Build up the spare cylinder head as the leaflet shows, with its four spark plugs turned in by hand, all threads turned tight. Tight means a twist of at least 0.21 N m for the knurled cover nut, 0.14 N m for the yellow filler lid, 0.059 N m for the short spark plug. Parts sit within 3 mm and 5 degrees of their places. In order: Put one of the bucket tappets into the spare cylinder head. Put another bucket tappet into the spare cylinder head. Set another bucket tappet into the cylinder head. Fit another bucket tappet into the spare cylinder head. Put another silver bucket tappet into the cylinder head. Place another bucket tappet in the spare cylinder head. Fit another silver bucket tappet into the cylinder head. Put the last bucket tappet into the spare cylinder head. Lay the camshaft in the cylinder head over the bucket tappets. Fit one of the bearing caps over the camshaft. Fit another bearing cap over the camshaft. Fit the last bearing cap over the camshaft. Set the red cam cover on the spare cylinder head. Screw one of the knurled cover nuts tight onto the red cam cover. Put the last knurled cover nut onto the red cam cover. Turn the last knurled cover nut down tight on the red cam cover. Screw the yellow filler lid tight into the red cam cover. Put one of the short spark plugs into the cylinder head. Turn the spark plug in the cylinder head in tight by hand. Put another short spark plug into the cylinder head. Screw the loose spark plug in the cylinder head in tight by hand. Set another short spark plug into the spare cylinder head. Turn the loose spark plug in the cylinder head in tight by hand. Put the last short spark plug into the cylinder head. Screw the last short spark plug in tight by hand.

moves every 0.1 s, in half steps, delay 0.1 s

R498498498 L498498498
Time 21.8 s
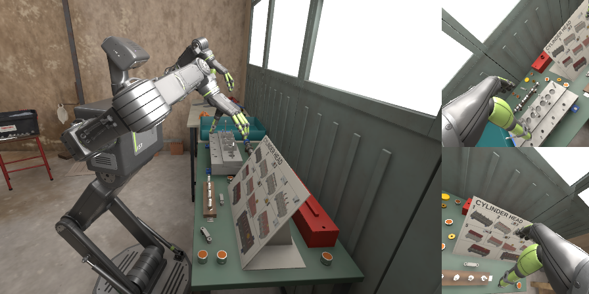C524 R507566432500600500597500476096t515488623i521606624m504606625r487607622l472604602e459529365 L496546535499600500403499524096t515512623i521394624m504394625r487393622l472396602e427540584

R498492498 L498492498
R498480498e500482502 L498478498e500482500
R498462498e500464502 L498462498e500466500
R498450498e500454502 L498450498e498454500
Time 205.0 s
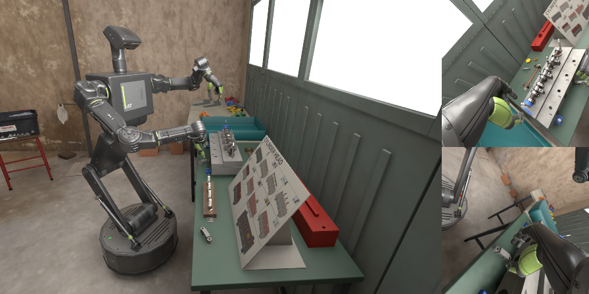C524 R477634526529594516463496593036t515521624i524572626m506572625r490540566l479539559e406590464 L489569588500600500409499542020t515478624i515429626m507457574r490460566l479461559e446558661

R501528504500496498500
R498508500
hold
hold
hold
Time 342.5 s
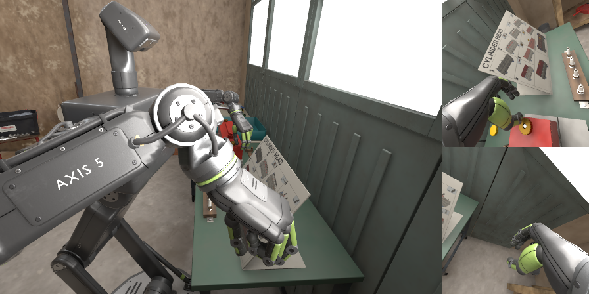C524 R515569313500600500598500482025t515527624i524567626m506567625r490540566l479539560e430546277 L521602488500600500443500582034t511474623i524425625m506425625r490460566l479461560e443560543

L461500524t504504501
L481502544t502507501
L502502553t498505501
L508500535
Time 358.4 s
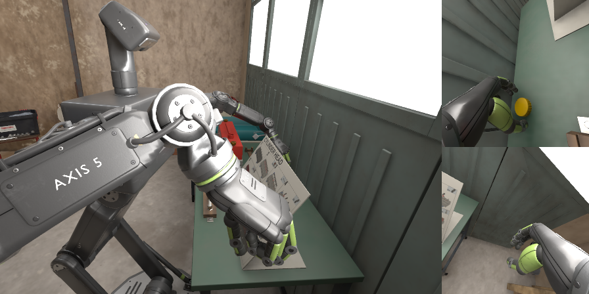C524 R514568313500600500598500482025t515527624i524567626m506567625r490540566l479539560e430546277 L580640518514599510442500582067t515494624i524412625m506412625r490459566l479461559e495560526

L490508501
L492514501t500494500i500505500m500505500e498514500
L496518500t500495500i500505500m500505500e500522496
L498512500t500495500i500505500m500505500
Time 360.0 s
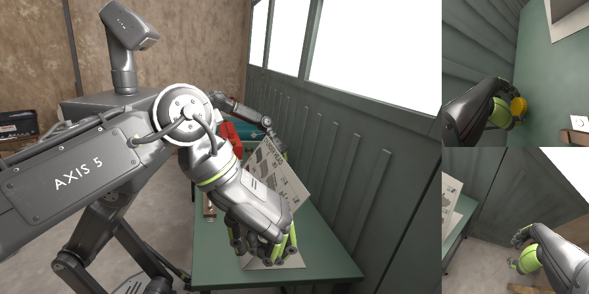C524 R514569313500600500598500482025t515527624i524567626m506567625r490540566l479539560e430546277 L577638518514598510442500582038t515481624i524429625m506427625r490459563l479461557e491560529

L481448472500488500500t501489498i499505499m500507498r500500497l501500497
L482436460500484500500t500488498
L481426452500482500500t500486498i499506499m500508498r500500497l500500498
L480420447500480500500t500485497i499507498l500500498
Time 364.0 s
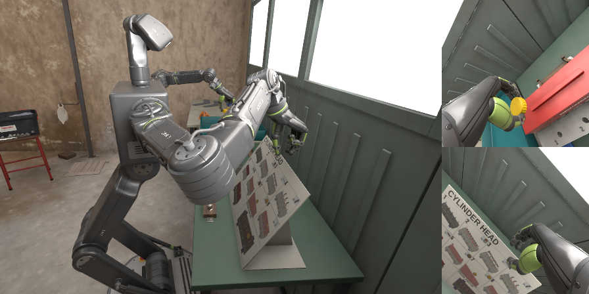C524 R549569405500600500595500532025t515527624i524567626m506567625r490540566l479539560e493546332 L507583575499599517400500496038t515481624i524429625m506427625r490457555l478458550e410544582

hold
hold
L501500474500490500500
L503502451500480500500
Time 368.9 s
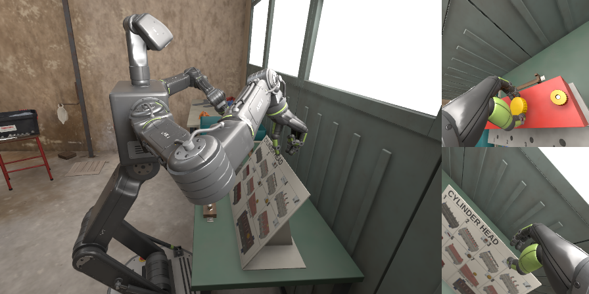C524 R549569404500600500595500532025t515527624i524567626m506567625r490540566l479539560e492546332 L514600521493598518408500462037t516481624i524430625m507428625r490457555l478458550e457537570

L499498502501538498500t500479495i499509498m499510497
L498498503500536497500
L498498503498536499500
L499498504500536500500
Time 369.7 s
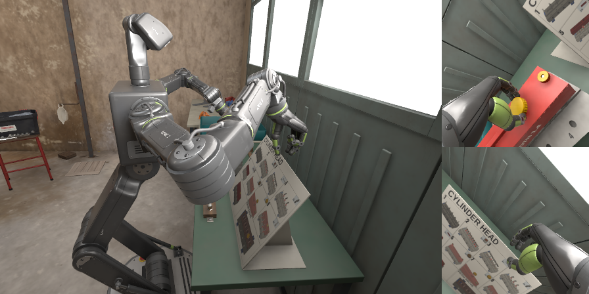C524 R549569404500600500595500532025t515527624i524567626m506567625r490540566l479539560e492546332 L513600521503598519402500518036t517481624i523430625m506429625r490457555l478458550e442539577

L500498503501536498500
L500498503500536497500
L502498504498536499500
L502498504500538500500
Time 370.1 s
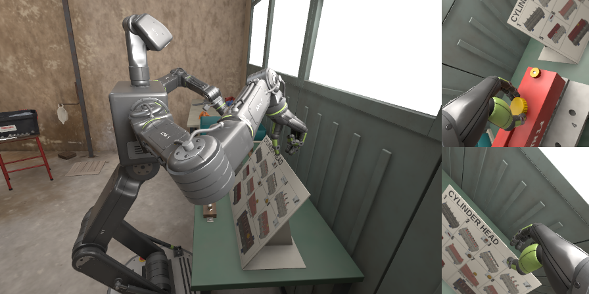C524 R549569404500600500595500532025t515527624i524567626m506567625r490540566l479539560e493546332 L513600521508598518410500544037t517481624i523431625m506429625r490457555l478458550e437539579

L502498504501538498500t497478495i499508498m501508498
L502498504500538497500
L502498504498536499500
L502498504500538500500
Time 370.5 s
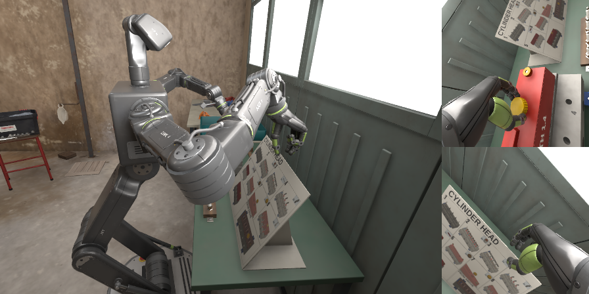C524 R549568404500600500595500532025t515527624i524567626m506567625r490540566l479539560e493546332 L513600521512598515424499565037t517481624i524431625m506429625r490457555l478458550e433540580

L503498502500538500500
L503498502498538499500
L503498502498538499500e508504499
L503500502500538500500
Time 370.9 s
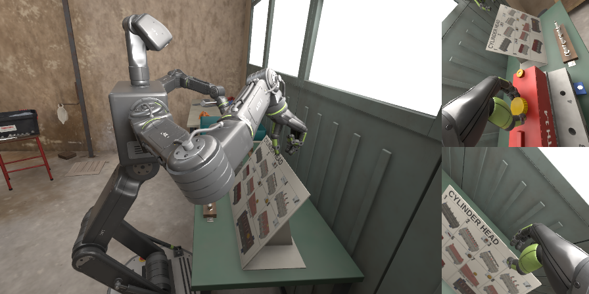C524 R548568404500600500595500532025t515527624i524567626m506567625r490540566l479539560e493546332 L512600521516598510448500585037t517481624i524430625m507429625r490457555l478458550e433542580

L503500502500536500500
L503498502500536500500
L503500502500538500500t496478495
L504500501500538500500
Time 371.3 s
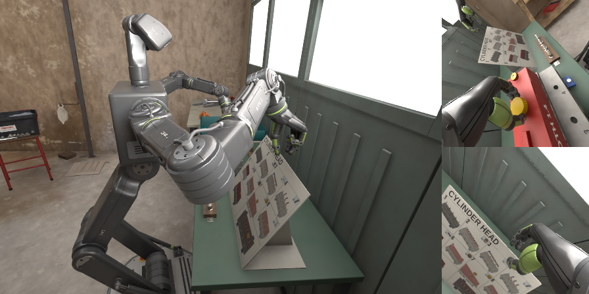C524 R548568404500600500595500532025t515527624i524567626m506567625r490540566l479539560e493546332 L512600521519598506473500596037t517481624i524430625m507428625r490457555l478458550e436543580

L504500501500538500500
L504500501500538500500
L504500501500538500500e533502489
L504500498500538500500
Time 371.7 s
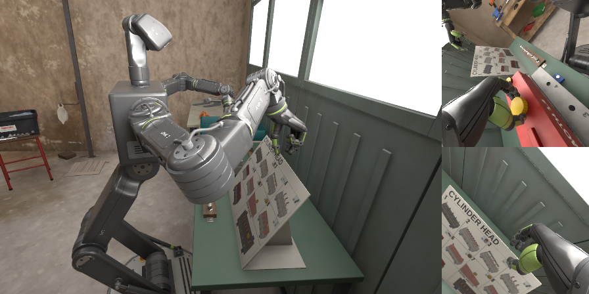C524 R548568405500600500595500532025t515527624i524567626m506567625r490540566l479539560e493546332 L512600521519598500502500600037t517481624i524430625m507428625r490457555l478458550e441546579

L504500498500538500500
L504500498500538500500
L504500498500538500500
L504500498500538500500
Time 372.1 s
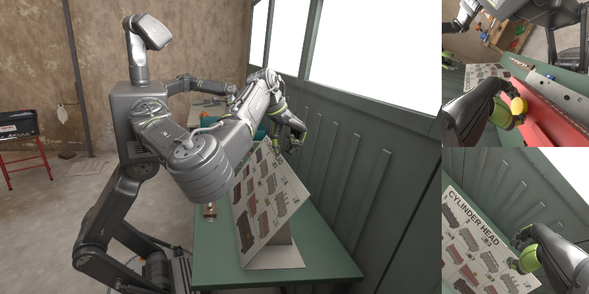C524 R548568405500600500595500532025t515527624i524567626m506567625r490540566l479539560e493546332 L512600522519598495530500596037t517481624i524430625m507428625r490457555l478458550e447546576

L504500498500538500500e534496483
L503500495500538500500
L503500495502538501500
L503500495502538501500t494480495i499509498m499510497
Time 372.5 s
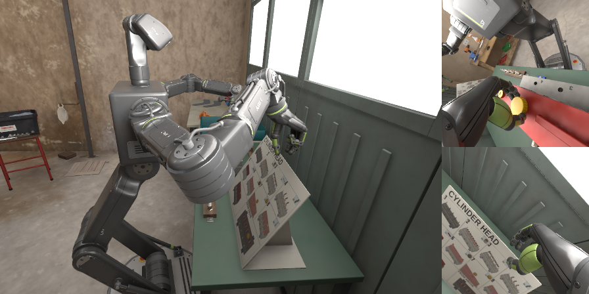C524 R549568405500600500595500532025t515527624i524567626m506567625r490540566l479539560e493546332 L512600522517598489555500584037t517480624i524429625m507428625r490457555l478458550e453546573

L502500497500538500500
L501500496500536500500
L501500496500528500500
L499500494500520500500
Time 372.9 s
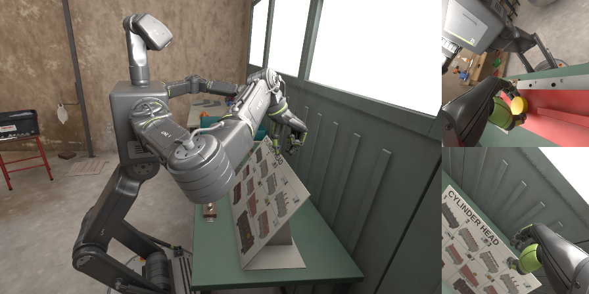C524 R549569405500600500595500532025t515527624i524567626m506567625r490540566l479539560e493546332 L513600522513598485575500566037t518480624i524429625m506428625r490457555l478458550e459547570

L499500494502516501500
L499500494502516501500
L499500494500516500500e515496489
L499500494500514500500t492480495
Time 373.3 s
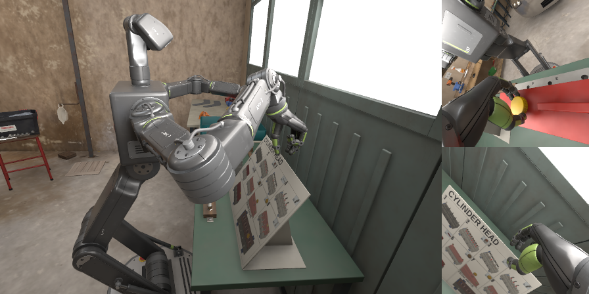C524 R549569405500600500595500532025t515527624i524567626m506567625r490540566l479539560e492546332 L513600522511598484583499556037t518480624i524429625m506428625r490457555l478458550e462547568

L498498499500498500500
hold
hold
hold
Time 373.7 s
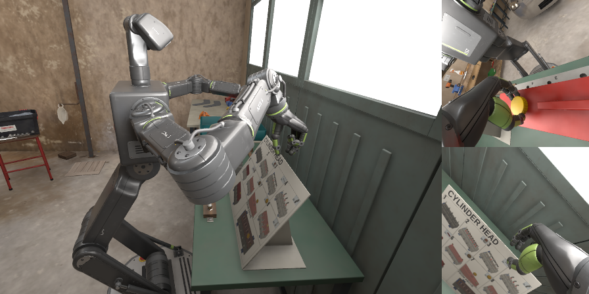C524 R549569404500600500595500532025t515527624i524567626m506567625r490540566l479539560e492546332 L513600522512598484583499556037t515480624i524428625m506428625r490457555l478458550e462547568

hold
Lt496486497i499507499m500507499
Lt499496500i500502500m500502500
Lt500501500i500499500m500499500
Lt500503500i500497500m500497500
Lt499505500i500494500m500494500r500500501
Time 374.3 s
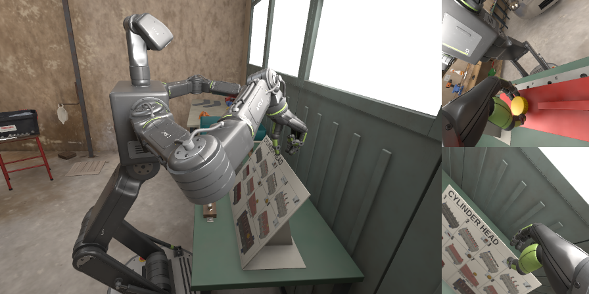C524 R549569404500600500595500532025t515527624i524567626m506567625r490540566l479539560e492546332 L513600522511598484583500555040t516482625i524427626m506427626r490457555l478458550e462547568

Lt499507500i500490500m500491500r500501502l500501501
Lt500505500i500493500m500493500r500502506l500501504
Lt500502500r500503505l501503507
Lm500499500r500501506l501501504
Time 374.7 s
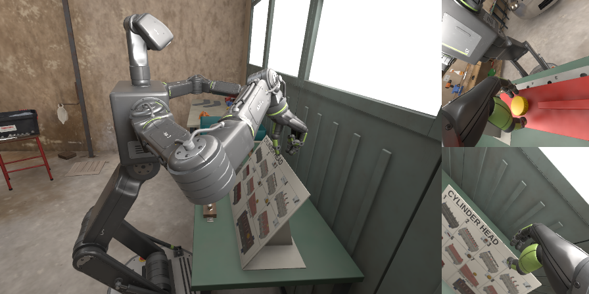C524 R549569404500600500595500532025t515527624i524567626m506567625r490540566l479539560e492546332 L513600522511598484583499555055t515488624i524418626m506419626r490459559l478459553e462547568

Lr500501505
Lr500500504l500500502
hold
L497492500500498500500
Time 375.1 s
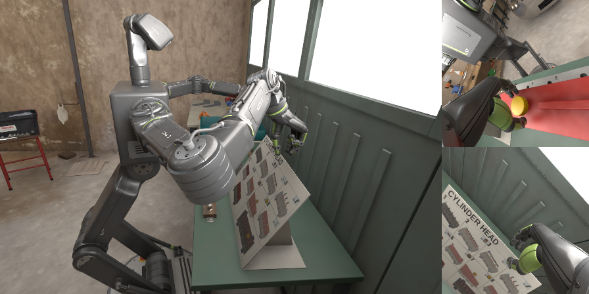C524 R549569404500600500595500532025t515527624i524567626m506567625r490540566l479539560e492546332 L513600522511598484583499555055t515488624i524418626m506418626r490460565l478460557e462547568

L498470499502490501500r500500501l501500501
L500454497502482501500l501500501
L500462493503474502500
L501476491504466505500
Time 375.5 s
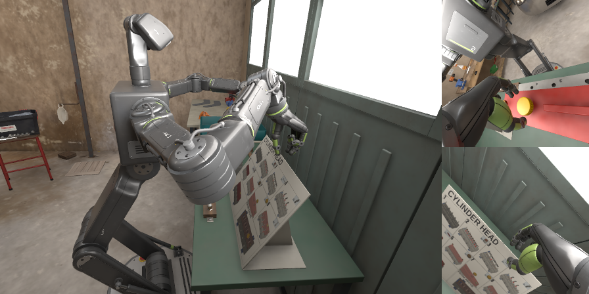C524 R549569404500600500595500532025t515527624i524567626m506567625r490540566l479539560e492546332 L513594522512598486578499563055t515488624i524418626m506418626r490460566l479460559e461545568

L503486492504464505500l500501501
L503490492502464504500
L504492491502462504500
L504492491502462504500e488488506
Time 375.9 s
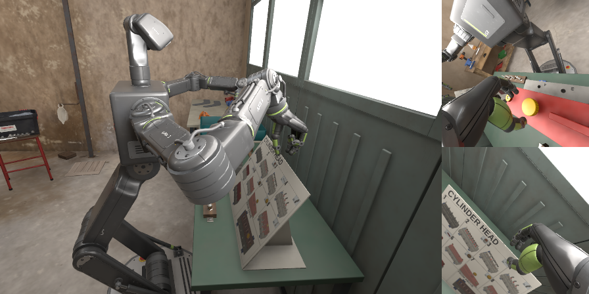C524 R549569404500600500595500532025t515527624i524567626m506567625r490540566l479539560e492546332 L514591520511599492558500582055t515488624i524418626m506418626r490460566l478461559e459543570

L503492492502462504500
L503492492501464506500
L504492491501464506500
L503492492501464506500
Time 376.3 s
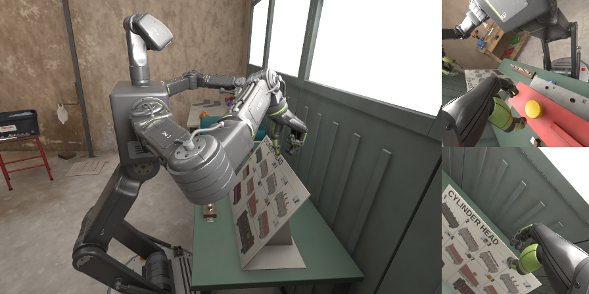C524 R549569404500600500595500532025t515527624i524567626m506567625r490540566l479539560e492546332 L516590518508600497532500595055t515488624i524418626m506418626r490460566l478461560e456541571

L503490492501464506500
L503490492501464506500e487486505
L503492492499464504500e487486505
L503494492498466506500e487490505
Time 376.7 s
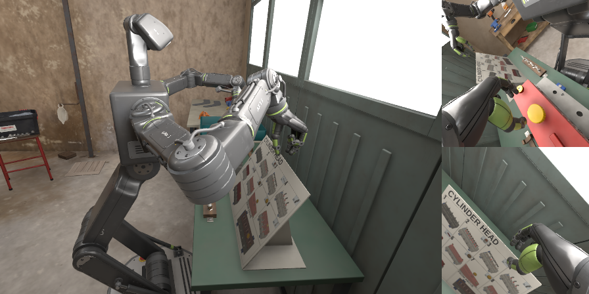C524 R549569404500600500595500532025t515527624i524567626m506567625r490540566l479539560e492546332 L517589516504600500505500600055t515488624i524418626m506418626r490460566l478461560e453540573

L503494495498474503500
L502494497499482502500
L498496499
hold
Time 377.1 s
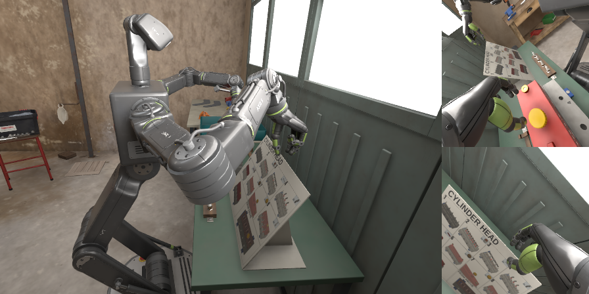C524 R549569404500600500595500532025t515527624i524567626m506567625r490540566l479539560e492546332 L518588515502600499487501599055t515488624i524418626m506418626r490460566l478461560e451538573

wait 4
L496498502
hold
hold
hold
B497498500
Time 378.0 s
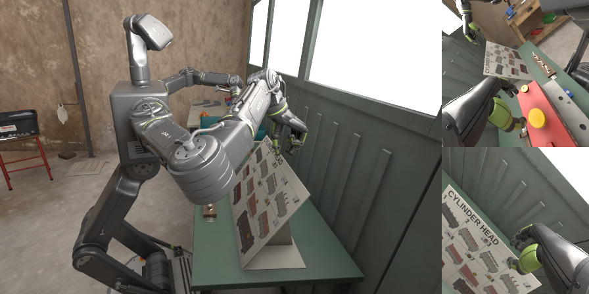C524 R549569404500600500595500532025t515527624i524567626m506567625r490540566l479539560e492546332 L517588515502600499487501599055t515488624i524418626m506418626r490460566l478461560e450538574

B488493501
B475486502
L490494493 B463480503
B455475503
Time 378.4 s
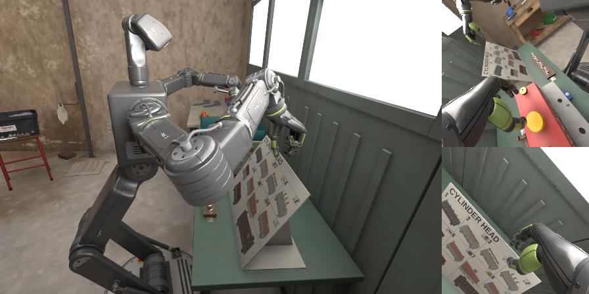C524 R547569403499600500595501533025t515527624i524567626m506567625r490540566l479539560e489546327 L516589513501600499487501599055t515488624i524418626m506418626r490460566l478461560e446538569

B450472503
B447471503
B448472504
B452474504
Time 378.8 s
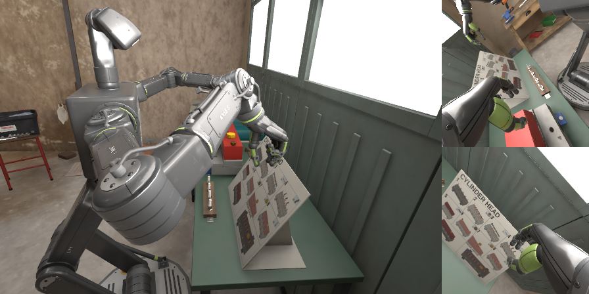C524 R528568383500600501594500533025t515527624i524567626m506567625r490540566l479539560e473546310 L496587493502600499486501599055t515488624i524418626m506418626r490460566l478461560e428538552

B460477503
B469482502
B480489501
B492496501
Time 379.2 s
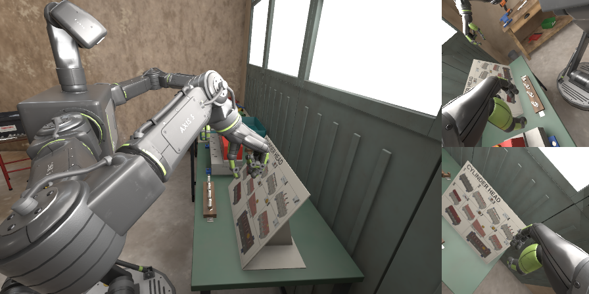C524 R515568368500600501594500534025t515527624i524567626m506567625r490540566l479539560e461546295 L481588478502600500485501599055t515488624i524418626m506418626r490460566l478461560e414538536

hold
hold
hold
hold
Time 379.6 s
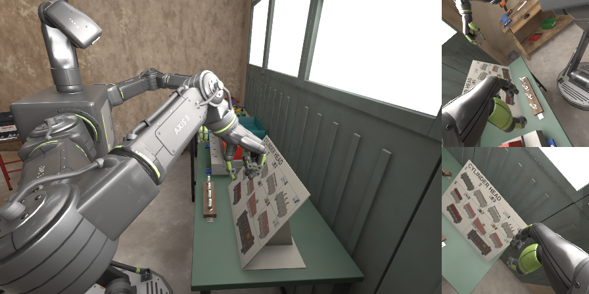C524 R514568368500600500594500535025t515527624i524567626m506567625r490540566l479539560e460546294 L480588478502600499485501599055t515488624i524418626m506418626r490460566l478461560e412538534

hold
hold
hold
hold
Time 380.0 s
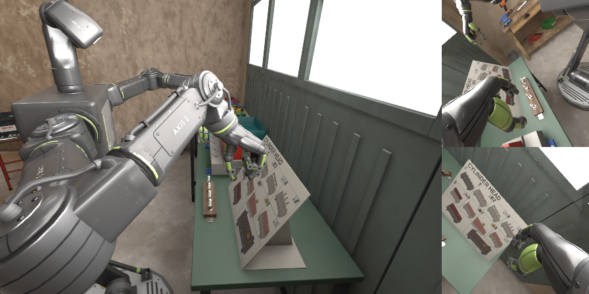C524 R514568367500600500594500535025t515527624i524567626m506567625r490540566l479539560e460546293 L480588477502600499485501599055t515488624i524418626m506418626r490460566l478461560e412538534

L506498492499488502500
L513498480498474503500
L516498472498468506500
L515502474498466506500
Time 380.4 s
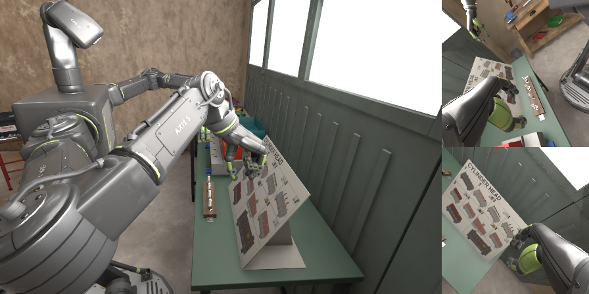C524 R515569368500600500594500535025t515527624i524567626m506567625r490540566l479539560e460546294 L482588475501600499475501597055t515488624i524418626m506418626r490460566l478461560e412537534

L514508478496464505500
L509518484496462505500e498490499
L506526492496462505500e494490501
L502530497496464502500e490492503
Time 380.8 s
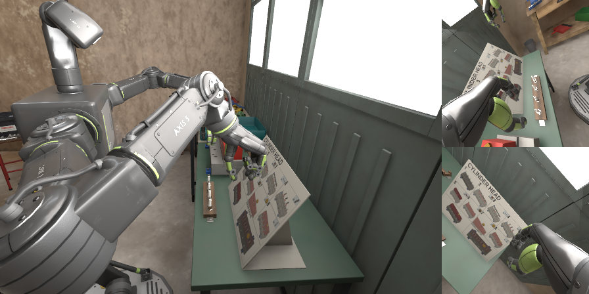C524 R514569367500600500594500535025t515527624i524567626m506567625r490540566l479539560e460546294 L485590470496600497450501587055t515488624i524418626m506418626r490460566l478461560e414535533

L498534499496464502500e490492503
L498534499495464504500e494492501
L500534497495464504500e498490499
L501536496495464504500e504486495
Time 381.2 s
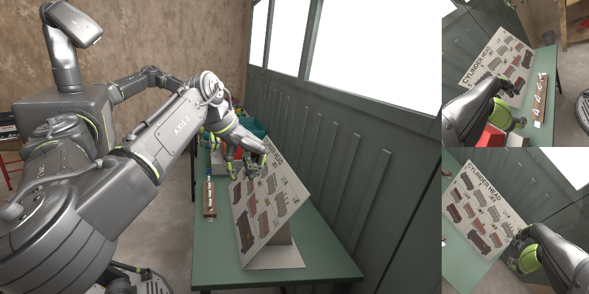C524 R514569367500600500594500535025t515527624i524567626m506567625r490540566l479539560e460546294 L486598469495600492428502570055t515488624i524418626m506418626r490460566l478461560e412533533

L500536497493464502500e510484490
L501534498493464502500e505492496
L500534497493462502500e507512500
L498536499495462504500e509524502
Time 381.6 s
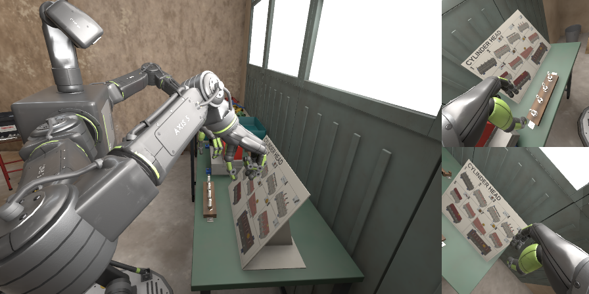C524 R514569367500600500594500535025t515527624i524567626m506567625r490540566l479539560e460546294 L487606468496599487412503548055t515488624i524418626m506418626r490460566l478461560e413531532

L500536500494462501500
R497496500 L500534500494462501500
L500534497493462500500
L501534498493462500500
